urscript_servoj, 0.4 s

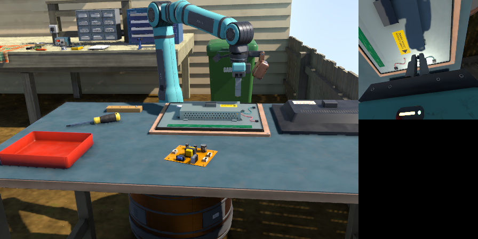R joints -41 -13 114 0 79 -48, 409 300 945, 0 0 -100, -100 2 0, 8. Base. Camera 1706 240 1296, -93 -13 -33, -12 99 -4
servoj([-0.7114, -0.2282, 1.9902, -0.0002, 1.3753, -0.8397])
rq_move(237)
set_base([0.000, 0.000, 0.0000])

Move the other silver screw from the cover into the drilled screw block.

servoj([-0.4793, -0.3737, 2.0936, -0.0021, 1.4192, -1.0708])
rq_move(255)
set_base([0.000, 0.000, 0.0001])
